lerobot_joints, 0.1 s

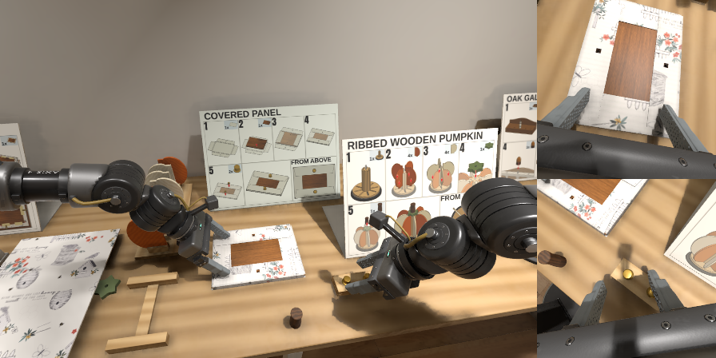R joints 101 41 -112 131 -46 -15 -71, 450 -135 69, 23 45 -86, 90 -43 2, 59. L joints 91 50 -109 116 -38 0 -102, 494 178 26, 15 -56 -81, -96 -27 0, 100. Torso joints 650. Base. Camera 134 12 558, 78 12 -62, 15 -99 0
{"right_j1.pos": 101.3, "right_j2.pos": 40.7, "right_j3.pos": -111.7, "right_j4.pos": 131.2, "right_j5.pos": -45.6, "right_j6.pos": -15.0, "right_j7.pos": -70.6, "right_grip.pos": 54, "left_j1.pos": 90.6, "left_j2.pos": 49.9, "left_j3.pos": -108.6, "left_j4.pos": 115.8, "left_j5.pos": -38.5, "left_j6.pos": -0.3, "left_j7.pos": -102.3, "left_grip.pos": 91, "t1.pos": 649.6, "forward.pos": 0.0, "left.pos": 0.0, "turn_left.pos": 0.0}

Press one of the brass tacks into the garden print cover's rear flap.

{"right_j1.pos": 100.6, "right_j2.pos": 41.9, "right_j3.pos": -112.1, "right_j4.pos": 132.2, "right_j5.pos": -46.2, "right_j6.pos": -17.1, "right_j7.pos": -67.3, "right_grip.pos": 54, "left_j1.pos": 90.1, "left_j2.pos": 49.7, "left_j3.pos": -108.8, "left_j4.pos": 115.2, "left_j5.pos": -38.3, "left_j6.pos": -0.7, "left_j7.pos": -102.7, "left_grip.pos": 91, "t1.pos": 649.2, "forward.pos": -0.1, "left.pos": 0.0, "turn_left.pos": 0.0}
